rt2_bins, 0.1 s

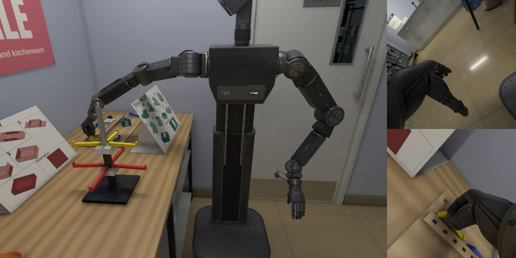R -43 -789 855, -8 15 -99, 10 -98 -15, 7, tips 12 28 104, 17 48 106, 4 47 103, -8 34 56, -18 33 50. L 170 268 588, 0 0 -100, -100 0 0, 81, tips 13 10 103, 18 -89 104, 3 -90 105, -11 -90 102, -24 -88 86. Base. Camera 1075 -107 1386, -91 -9 -39, -9 100 -2

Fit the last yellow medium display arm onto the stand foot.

0 134 129 142 128 129 127 255 128 128 128 128 128 128 128 128 128 128 128 128 128 128 128 128 128 128 128 128 128 0 128 128 128 128 128 128 128 128 128 128 128 128 128 128 128 128 128 128
